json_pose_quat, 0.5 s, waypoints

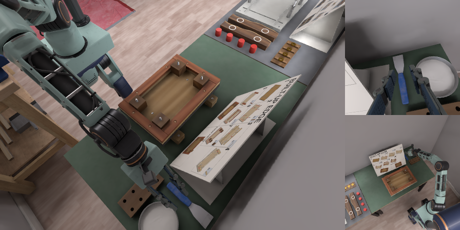R 768 -161 120, 65 0 -76, 1 -100 1, 37. Base. Camera 821 -193 706, -35 34 -87, 76 65 -5
{"arm": {"position": [0.768, -0.161, 0.120], "rotation": [0.004, 0.938, 0.005, 0.346], "gripper": 0.037}, "base": [0.000, 0.000, 0.000]}

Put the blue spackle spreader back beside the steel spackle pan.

{"arm": {"position": [0.766, -0.173, 0.170], "rotation": [0.002, 0.965, 0.004, 0.260]}}
